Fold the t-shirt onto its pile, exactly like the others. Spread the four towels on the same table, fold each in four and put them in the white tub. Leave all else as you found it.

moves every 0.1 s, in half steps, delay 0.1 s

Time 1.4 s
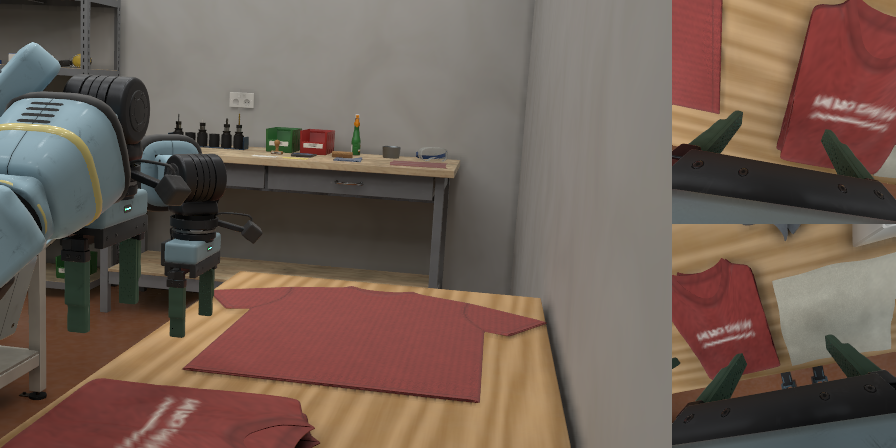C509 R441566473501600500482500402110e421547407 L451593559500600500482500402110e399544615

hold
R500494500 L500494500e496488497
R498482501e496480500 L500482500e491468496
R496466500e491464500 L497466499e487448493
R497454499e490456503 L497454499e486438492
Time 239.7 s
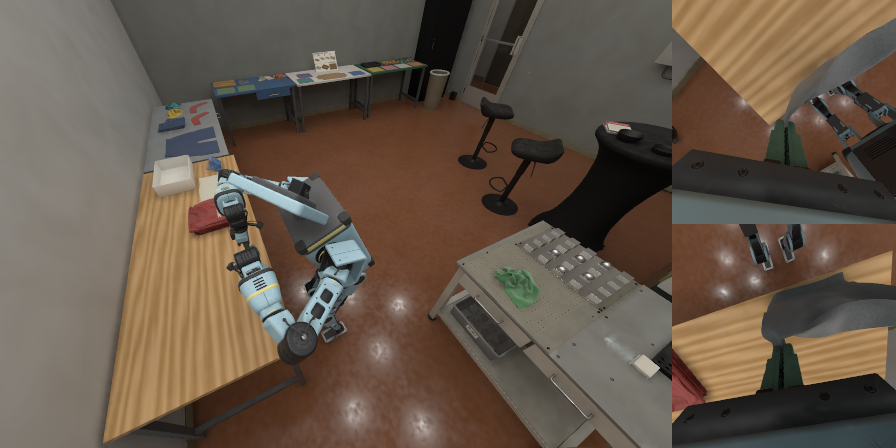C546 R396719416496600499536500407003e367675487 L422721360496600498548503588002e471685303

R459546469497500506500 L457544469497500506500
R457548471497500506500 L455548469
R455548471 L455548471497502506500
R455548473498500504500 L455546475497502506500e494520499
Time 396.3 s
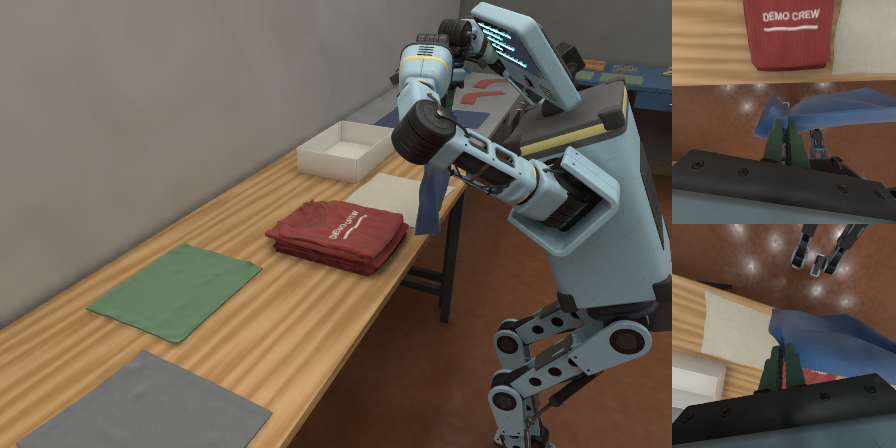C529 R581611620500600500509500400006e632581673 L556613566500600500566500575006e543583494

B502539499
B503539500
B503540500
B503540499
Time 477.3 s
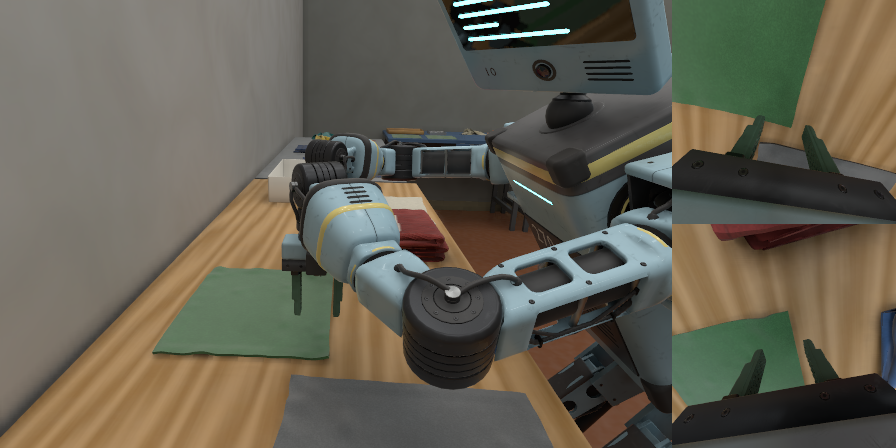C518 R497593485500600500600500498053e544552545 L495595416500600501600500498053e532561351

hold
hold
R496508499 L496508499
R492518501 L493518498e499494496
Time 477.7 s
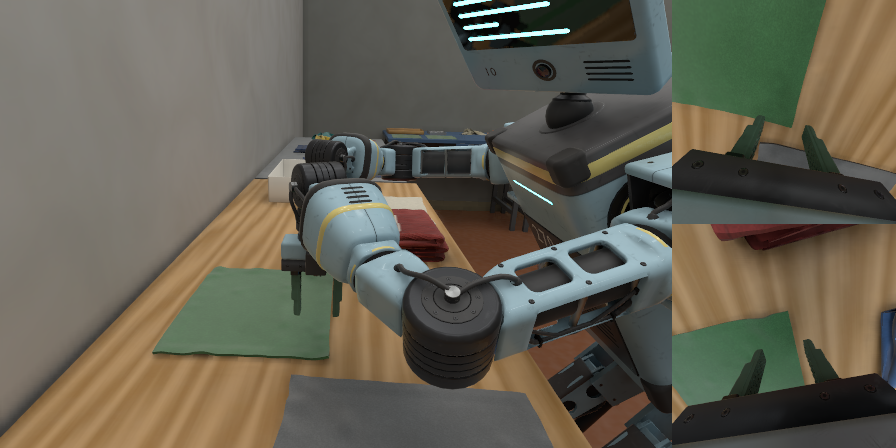C518 R496593485500600500600500498053e543552545 L495595416500600501600500498053e532561351

R487528500 L489528498e500490494
R485534499 L482532498e501498497
R483538500 L482538498
R481538501 L482538498
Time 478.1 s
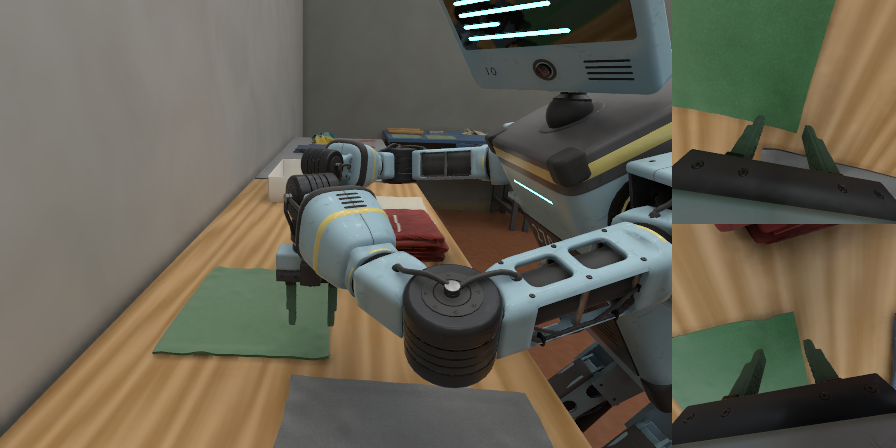C518 R494599486500600500600500498053e543554544 L492600415500600501600500498053e532560350

R481538501 L482536498
R483536500 L482536498
R487528498 L487528498
R492518501 L491518499
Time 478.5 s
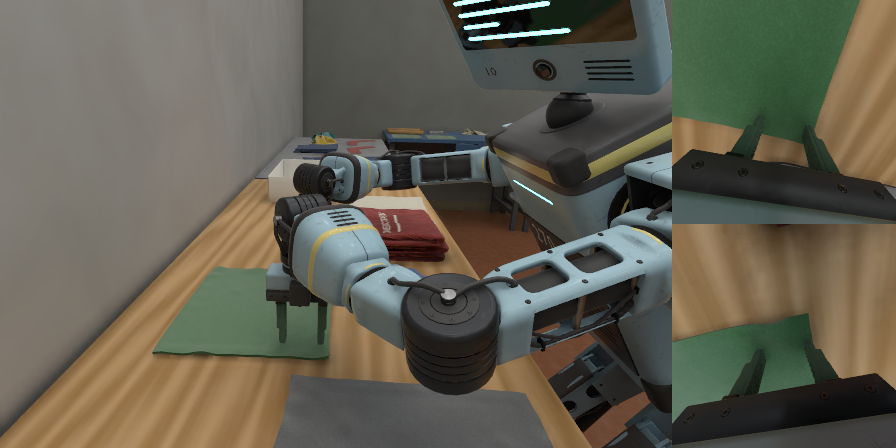C518 R490607486501600500600499498053e542558541 L488609415500600500600500498053e532564352

R496508501 L496508499
hold
hold
hold
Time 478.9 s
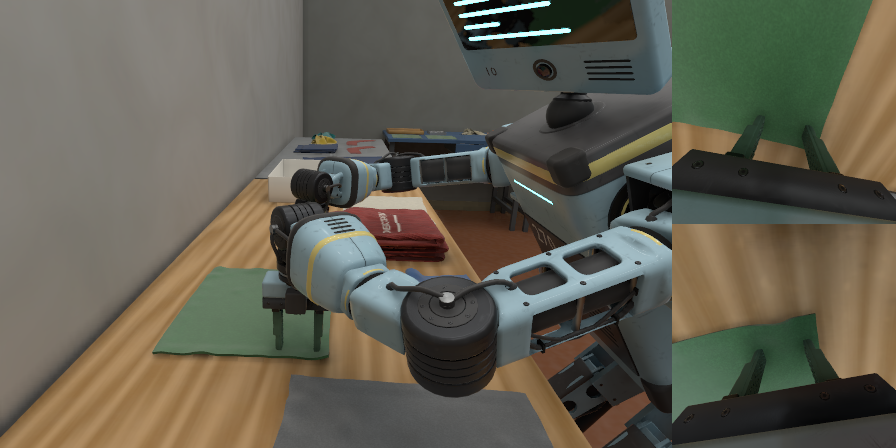C518 R489610486500600500600500498053e542559541 L487611415500600501600500498053e532565352

R500502500
L500502500
hold
L500504500
R506502500 L506504500
R517502500 L517502500
R530502500 L532502499
R542502499 L542504499
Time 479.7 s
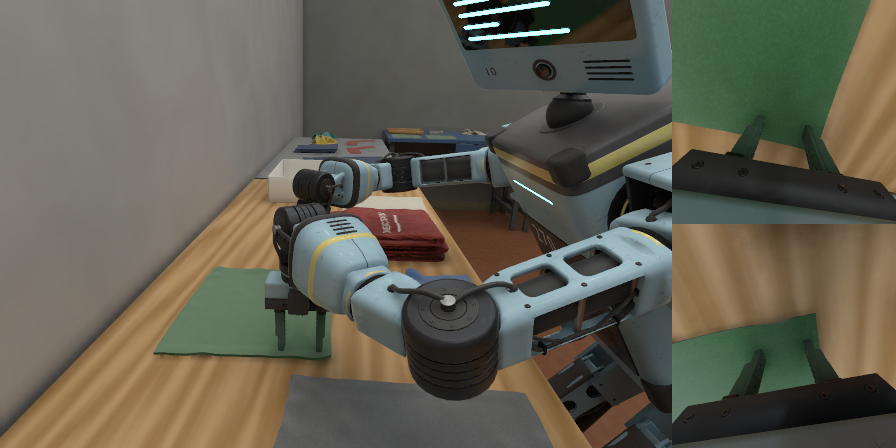C518 R490610486500600500600500498053e543559542 L489611415500600501600500498053e533565351

R551502499 L549504499497500499500
R555502499500500500500 L553502500
R555502499 L557504498
R557502498 L557504498
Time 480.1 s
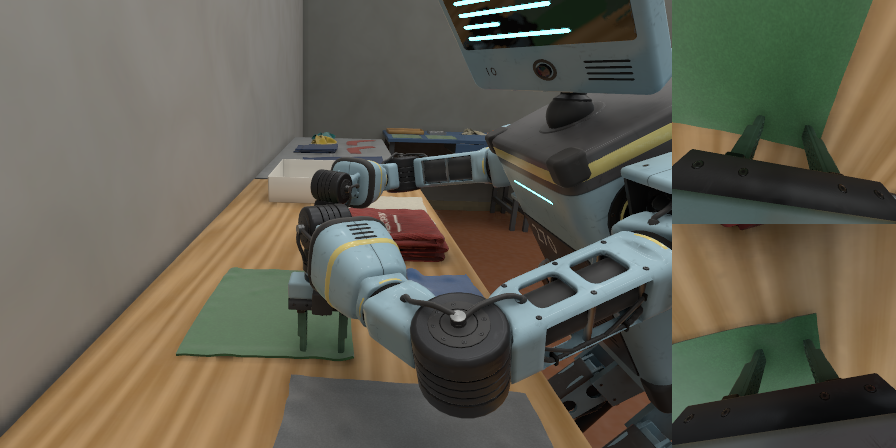C518 R501610485499600500600501498053e547560547 L499611415500600499600500498053e535567347

R555502499 L555504499
R549502499 L551504499
R540502500 L542504499
R532502501 L532504499
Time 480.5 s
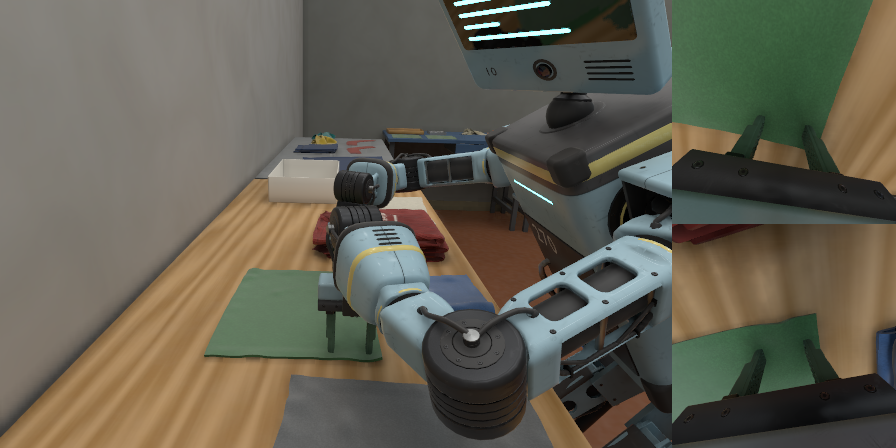C518 R512610485499600500600501498053e551561552 L511611414499600500600501498053e537570343

R521502499 L519502499
R508502499 L508504499
hold
hold
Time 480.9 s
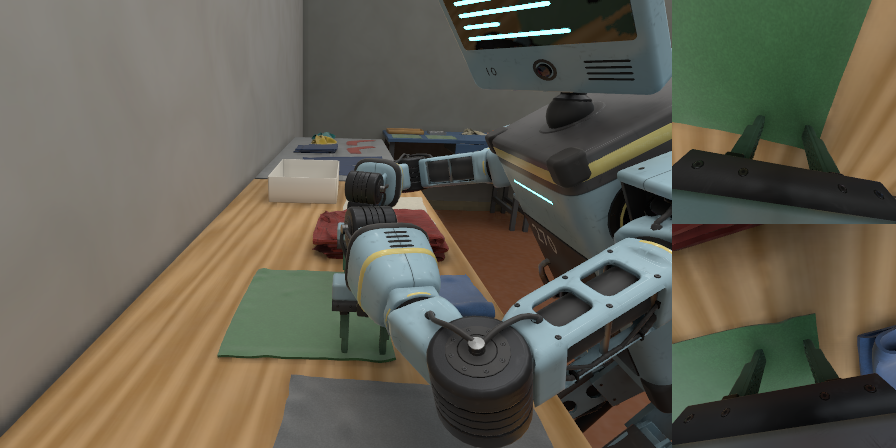C518 R517610485499600500600501498053e552561553 L515611414500600500600500498053e538571342

R500486500 L502486499e494480496
R496470499 L498470501e487458494
R483458500 L484458502e482442496
R468458501 L470458500e484448502
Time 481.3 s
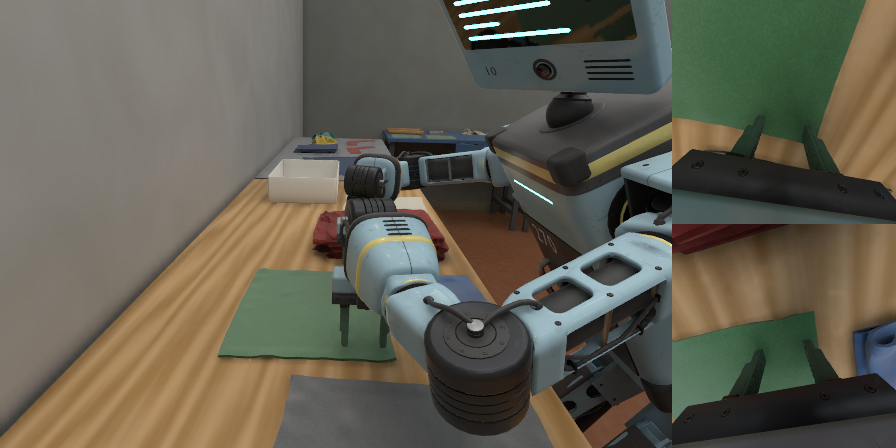C518 R516605485500600500600500498053e552560553 L515607414500600500600500498053e537566341

R451468501 L453466500e486466509
R439480501 L438480499502500499500e488478515
R433488503 L431488497
R430490506 L430490496
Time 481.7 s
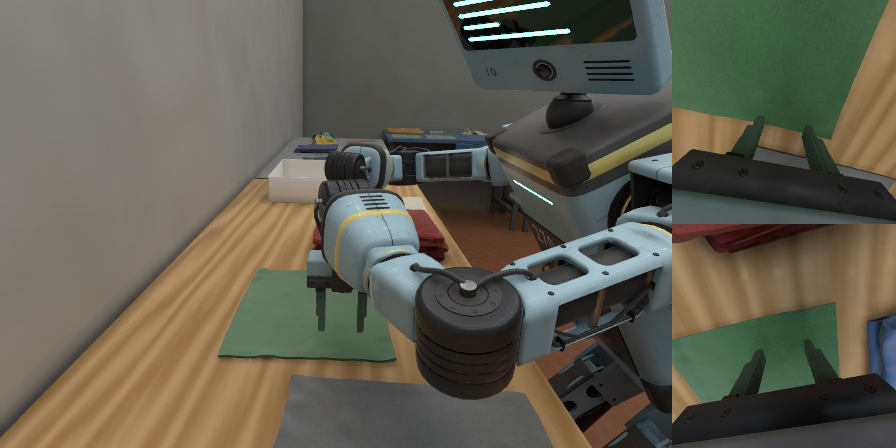C518 R505599486500600500600500498053e547556550 L503601414501600500600499498053e534558343

R428494507 L428492496
R426496508 L427494497
R426498508 L427496497
R426498508 L426496495
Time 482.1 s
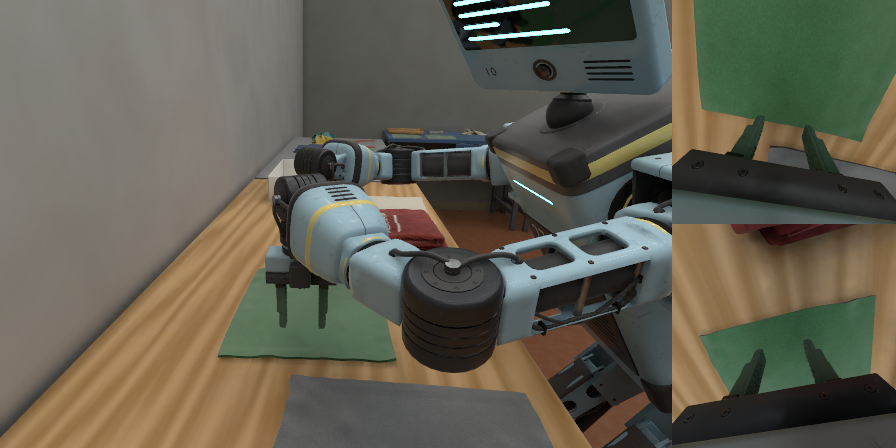C518 R488598487501600500600499498053e542554543 L487599413501600500600499498053e531555349

R430500506 L428498494
R433502508 L432502495
R439512507 L438512495
R448522504 L447522494
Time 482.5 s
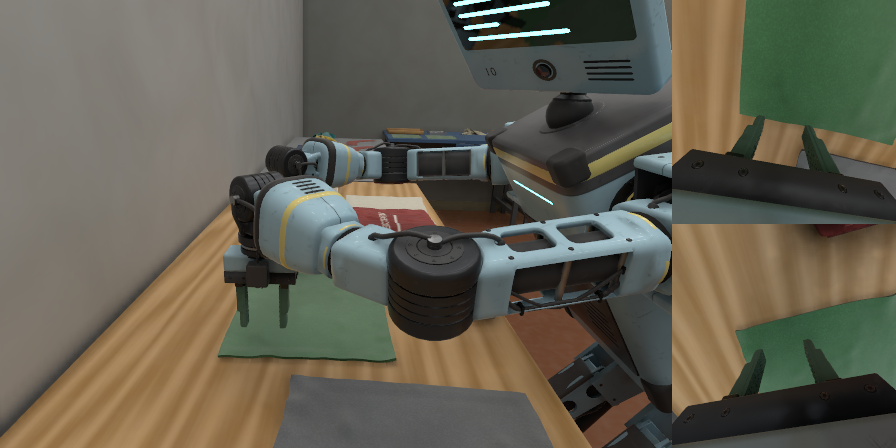C518 R473598489501600500600499498053e537552533 L472599412501600500600499498053e528552359

R461524504 L460522495
R472518504 L473518497
R485510501 L485510499
L496504499
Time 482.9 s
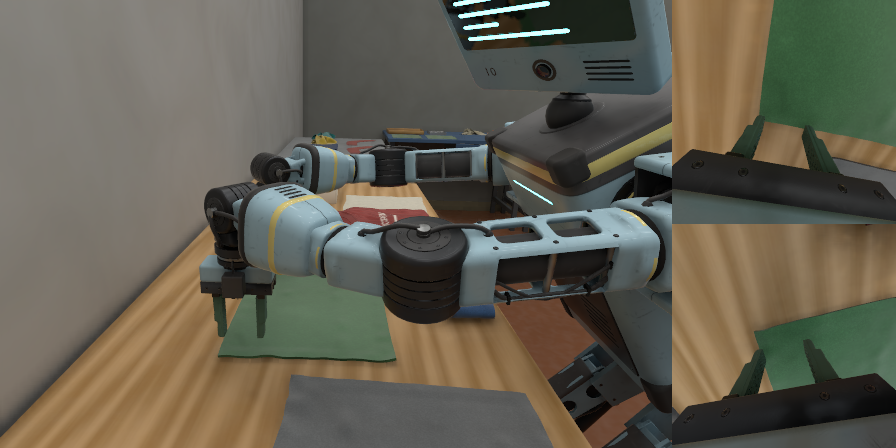C518 R465602490500600500600500498053e534552525 L464604411501600500600499498053e527552367

hold
hold
R499508503 L500508500
R498516505 L500518500
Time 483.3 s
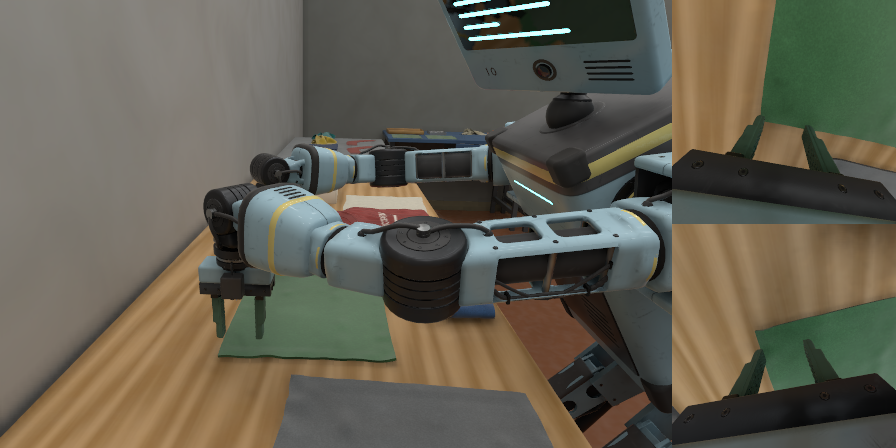C518 R465602490500600500600500498053e534552525 L464604411500600500600500498053e527552367

R498526507499502498500 L500526500
R497532510 L498530501499500498500
R497526510 L498526501
R498516505 L500518500
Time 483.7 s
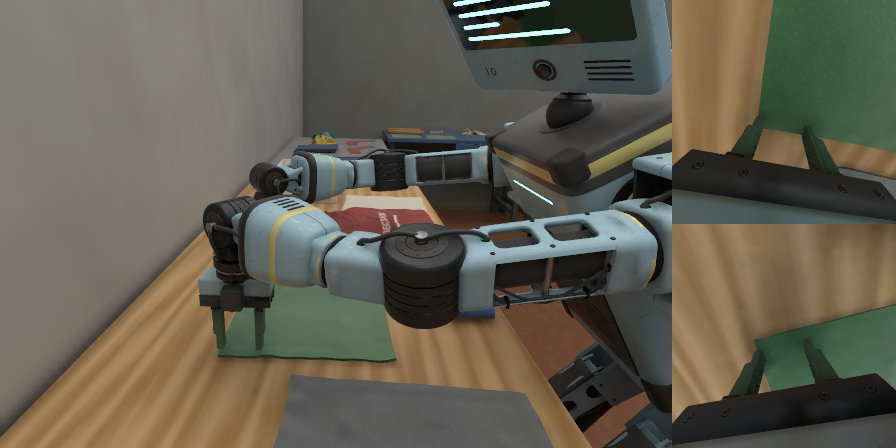C518 R465608491501600500600499497053e534554524 L464610411501600500600499498053e527554368

R499508503 L502508499
hold
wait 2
R501504502 L500502500
L500506500
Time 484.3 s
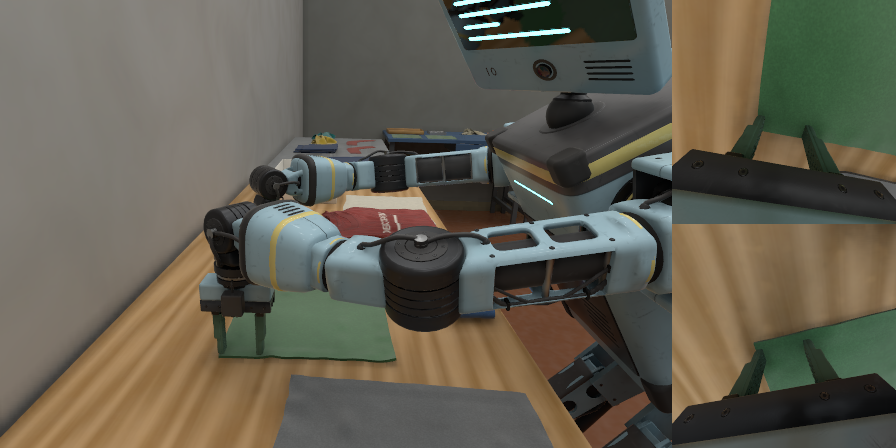C518 R464610492501600500600499497053e534555524 L464611411501600500600499498053e528556369

R500506500 L498508501
L498508501
hold
hold
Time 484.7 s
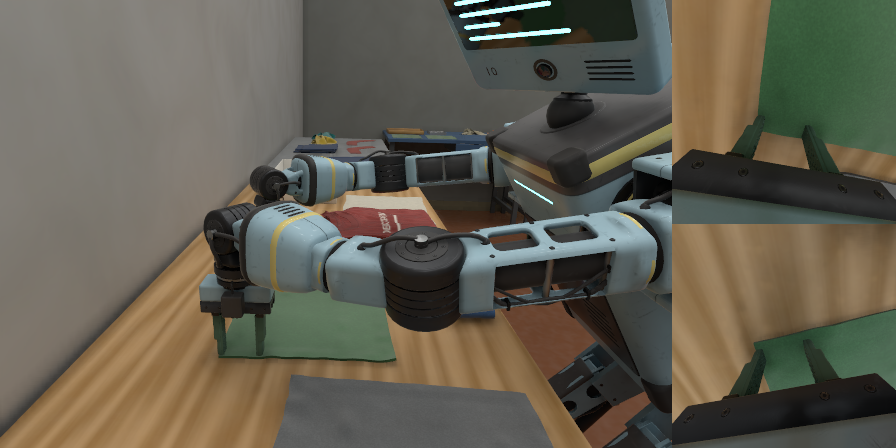C518 R464610492500600500600500497053e534555524 L464612411501600500600499498053e528556369

R504506501500500500490 L502506499500500500490
R509506501500500500490 L508506499500500500490
R511506500500500500494 L511508500500500500494
hold
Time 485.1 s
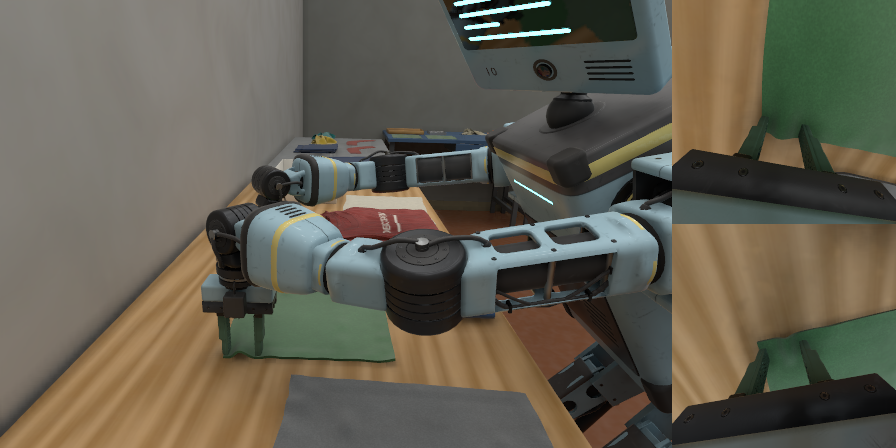C518 R465610492500600500600500497040e535556526 L465612411501600500600499498039e528556368

R503506501
hold
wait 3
R504506501499500498490 L504506501499500498490
R511506500499500498490 L510506498499500498490
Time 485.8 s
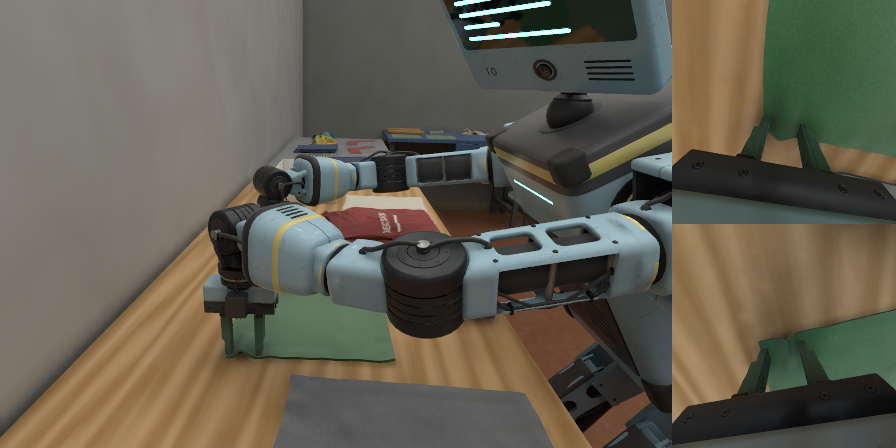C518 R466610492500600499600500497039e535556527 L465612411501600500600499498039e528557367

R511506500501500497490 L510508498499500498490
R504506501502500499497 L506508500
R503506501
hold
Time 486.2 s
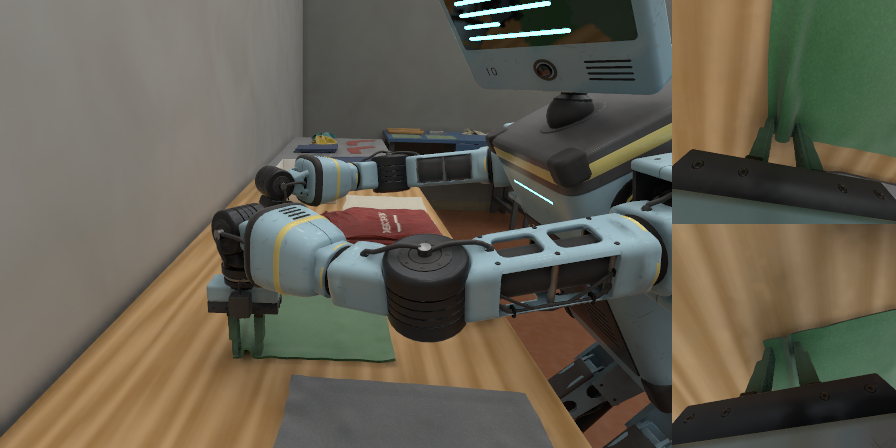C518 R467610492500600500600500497027e535556528 L467612411501600500600499498027e528557366

hold
hold
hold
R504506501499500498490 L504508499499500498490
R509506501499500498490 L510508498499500498490
